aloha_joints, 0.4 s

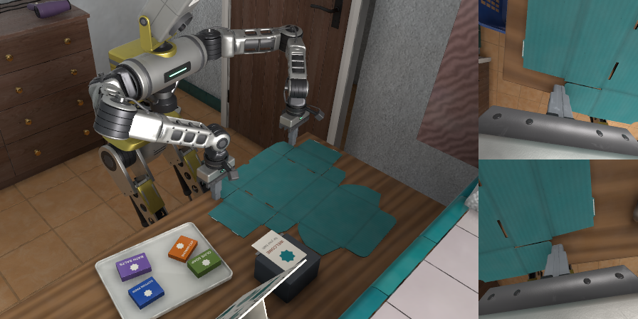R joints 112 35 -126 114 -81 62 -106, 390 -146 12, 0 0 -100, -6 -100 0, 0. L joints 91 55 -100 111 -93 81 -128, 415 236 12, 1 1 -100, -5 -100 -1, 0. Torso joints 333. Base. Camera 1043 -920 928, -47 64 -61, 79 61 3
[1.591, 0.967, -1.750, 1.929, -1.628, 1.418, -2.228, 0.00, 1.962, 0.617, -2.204, 1.990, -1.417, 1.090, -1.850, 0.00, 0.333, 0.000, 0.000, 0.000]

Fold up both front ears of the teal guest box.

[1.600, 0.971, -1.758, 1.986, -1.627, 1.408, -2.141, 0.00, 1.963, 0.636, -2.206, 1.984, -1.418, 1.093, -1.915, 0.00, 0.331, 0.000, 0.000, 0.000]
